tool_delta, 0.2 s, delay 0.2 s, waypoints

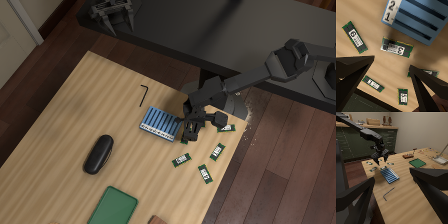R -183 879 699, 43 36 -83, -77 -34 -55, 66. L 55 1113 422, 0 99 -14, 24 13 96, 66. Camera 1162, -3 91 41, 100 3 0

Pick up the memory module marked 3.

R500499500500500500500 L517505522497499501500
